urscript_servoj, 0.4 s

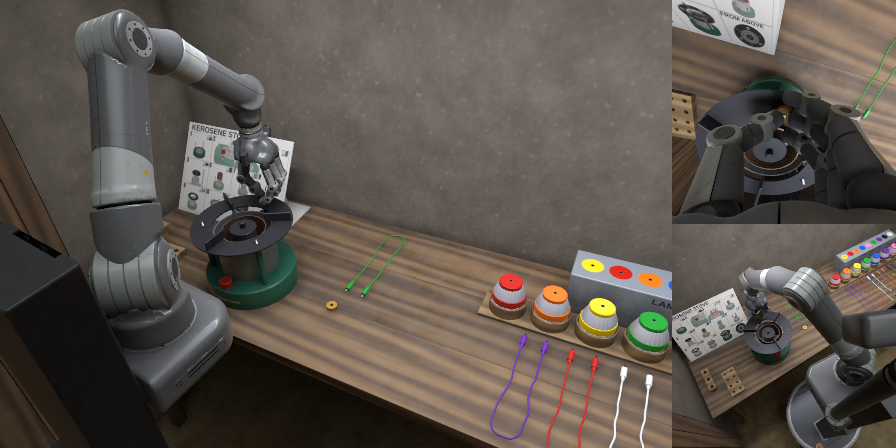R joints -43 34 -26 100 2 58 67, 574 215 1026, 2 -1 -100, 29 -96 2, 4, tips 0 -12 173, 30 7 175, 0 15 174, -30 8 175. Torso joints 834. Base. Camera -260 -677 1764, 64 50 -58, 57 -82 -8
servoj([-0.7558, 0.5940, -0.4587, 1.7424, 0.0375, 1.0112, 1.1731])
rq_move(248)
set_thumb([0.000, -0.012, 0.173])
set_index([0.030, 0.007, 0.175])
set_middle([0.000, 0.015, 0.174])
set_ring([-0.030, 0.008, 0.175])
set_torso([0.834])
set_base([0.000, 0.000, 0.0000])

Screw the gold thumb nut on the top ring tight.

servoj([-0.8352, 0.6682, -0.5679, 1.7415, 0.1560, 1.0114, 1.5795])
rq_move(255)
set_thumb([0.000, -0.004, 0.171])
set_index([0.030, 0.007, 0.174])
set_middle([0.000, 0.009, 0.176])
set_ring([-0.030, 0.009, 0.176])
set_torso([0.832])
set_base([0.000, 0.000, -0.0006])
